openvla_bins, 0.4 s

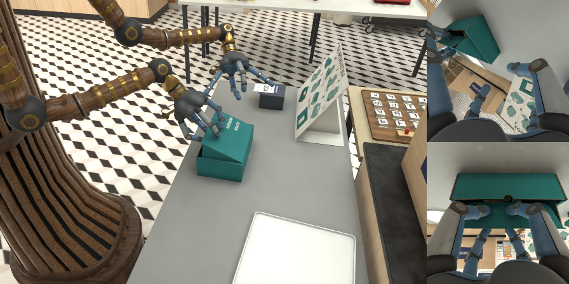R -4 -33 1236, 61 71 35, 71 -69 18, 57, tips 0 -38 178, 38 1 179, 1 39 179, -37 0 179. L 113 -206 1430, 22 94 -24, -18 29 94, 61, tips 0 41 179, 146 0 157, 0 -40 179, -146 0 158. Base. Camera 841, 0 -80 -60

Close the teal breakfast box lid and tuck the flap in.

124 129 130 147 82 190 58 128 128 128 128 128 128 127 127 127 128 128 128 138 102 170 134 65 87 80 128 128 128 128 128 128 128 128 128 128 128 128 128 128 128
